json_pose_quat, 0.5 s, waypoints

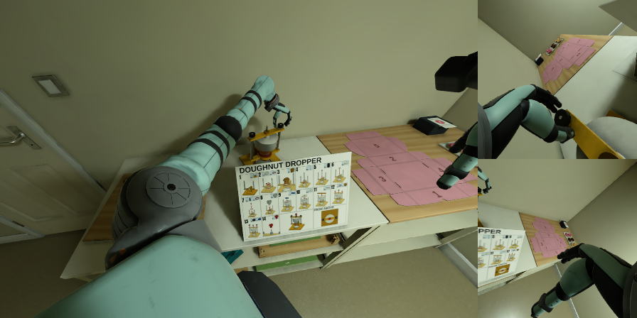R 406 10 482, 0 0 -100, 100 0 0, 81, tips 13 -10 103, 18 89 104, 3 90 105. L 625 480 244, 0 0 -100, -89 45 0, 41, tips 13 -12 105, 18 -66 105, 3 -65 105. Base. Head 52 41. Camera 73 68 655, 42 59 -69, 79 -61 -4
{"right": {"position": [0.406, 0.010, 0.482], "rotation": [0.001, 0.708, 0.706, 0.001], "gripper": 0.081, "thumb": [0.013, -0.010, 0.103], "index": [0.018, 0.089, 0.104], "middle": [0.003, 0.090, 0.105]}, "left": {"position": [0.625, 0.480, 0.244], "rotation": [0.002, 0.526, -0.850, 0.000], "gripper": 0.041, "thumb": [0.013, -0.012, 0.105], "index": [0.018, -0.066, 0.105], "middle": [0.003, -0.065, 0.105]}, "base": [0.000, 0.000, 0.000], "head": [0.910, 0.723]}

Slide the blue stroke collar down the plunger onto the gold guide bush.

{"left": {"position": [0.623, 0.482, 0.261], "gripper": 0.040, "thumb": [0.013, -0.013, 0.104], "middle": [0.003, -0.066, 0.105]}}
